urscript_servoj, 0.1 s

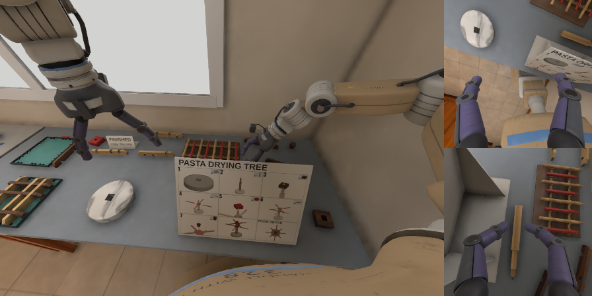R joints 104 53 -116 104 -39 16 162, 436 -222 177, 17 55 -82, 96 -29 1, 28, tips 0 -25 146, 0 20 145. L joints 135 5 -110 81 -84 45 -109, 391 122 373, 0 0 -100, 0 -100 0, 126, tips 0 75 146, 0 -74 147. Torso joints 524. Base. Camera 98 -26 615, 67 -21 -72, -29 -96 0
servoj([1.8080, 0.9311, -2.0285, 1.8154, -0.6868, 0.2727, 2.8258]) # right
rq_move(198) # right
set_thumb([0.000, -0.025, 0.146]) # right
set_index([0.000, 0.020, 0.145]) # right
servoj([2.3549, 0.0936, -1.9168, 1.4186, -1.4614, 0.7897, -1.9099]) # left
rq_move(0) # left
set_thumb([0.000, 0.075, 0.146]) # left
set_index([0.000, -0.074, 0.147]) # left
set_torso([0.524])
set_base([0.000, 0.000, 0.0000])

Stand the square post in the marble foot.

servoj([1.6042, 0.9908, -2.0266, 1.7600, -0.4739, 0.2582, 2.7268]) # right
rq_move(184) # right
set_thumb([0.000, -0.026, 0.145]) # right
set_index([0.000, 0.026, 0.146]) # right
servoj([2.3524, 0.0946, -1.9171, 1.4206, -1.4605, 0.7876, -1.9087]) # left
set_torso([0.525])
set_base([0.000, 0.000, -0.0002])
